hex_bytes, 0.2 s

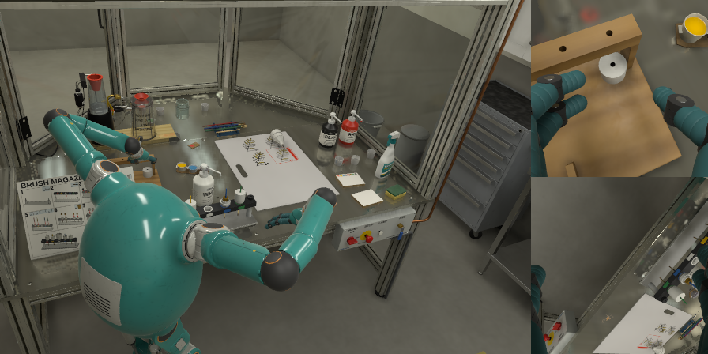R 180 990 1054, -31 91 27, -86 -39 34, 126, tips 0 -75 146, 12 74 147, -12 74 147. L -438 1194 1701, 4 76 65, 100 0 -6, 58, tips 0 38 145, 12 -37 147, -12 -36 146. Base. Camera 1334, 6 58 81, 99 -11 0

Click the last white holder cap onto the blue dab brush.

8008008008008008000008008008008008008008008008007EC7C08307FC7EA7EF899800800800800800800800800800800800800
